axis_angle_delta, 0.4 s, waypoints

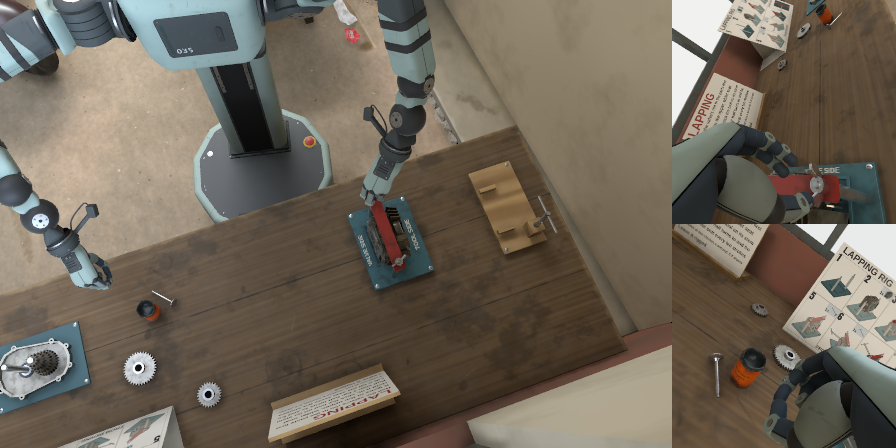R 540 -277 106, 3 30 -96, 99 15 8, 0, tips 14 33 90, 17 42 91, 6 37 57, -8 35 51. L 440 325 181, 0 1 -100, -80 60 1, 25, tips 12 -20 104, 20 -59 105, 5 -58 105, -9 -34 55. Base. Camera 879 213 1335, -31 2 -95, 12 99 -2

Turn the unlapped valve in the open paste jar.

right position: 0.2 0.9 -1.0; rotation: -0.38 -0.41 0.83 17.5; thumb: 0.1 0.3 -0.1; index: 0.0 -0.2 -0.1; middle: 0.0 0.0 0.0; ring: 0.0 0.0 0.0
left position: 0.0 0.0 0.0; gripper: 2.5; thumb: 0.0 0.0 0.0; index: 0.0 0.0 0.0; middle: 0.0 0.0 0.0; ring: 0.0 0.0 0.0
base: 0.0 0.0 0.0
